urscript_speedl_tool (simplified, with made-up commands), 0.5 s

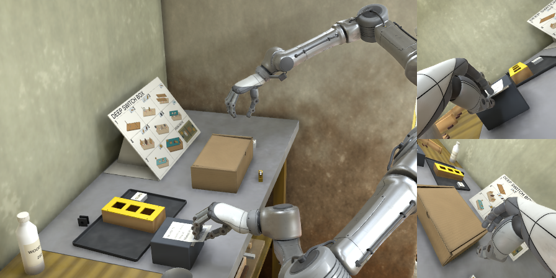R 88 741 1759, -16 98 -9, -95 -18 -24, 40, tips 14 23 134, 25 79 135, 7 78 135, -12 79 131. L -47 825 1159, -63 75 20, 72 66 -22, 8, tips 17 -39 135, 25 -63 136, 7 -63 136, -11 -59 131. Base. Camera 1803, -2 43 90, 100 4 0

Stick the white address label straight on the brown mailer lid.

right: speedl(in_tool([-0.075, -0.033, -0.020, -0.13, 0.05, -0.30]), a=5)
right: rq_move(157)
right: set_thumb([0.000, 0.000, 0.000])
right: set_index([0.000, 0.000, 0.000])
right: set_middle([0.000, 0.000, 0.000])
right: set_ring([0.000, 0.000, 0.000])
left: speedl(in_tool([0.001, -0.005, -0.018, 0.00, 0.00, 0.00]), a=5)
left: rq_move(255)
left: set_thumb([0.002, -0.013, -0.006])
left: set_index([-0.002, 0.011, -0.003])
left: set_middle([0.000, 0.005, -0.003])
left: set_ring([0.000, 0.000, -0.001])
set_base([0.000, 0.000, 0.000])
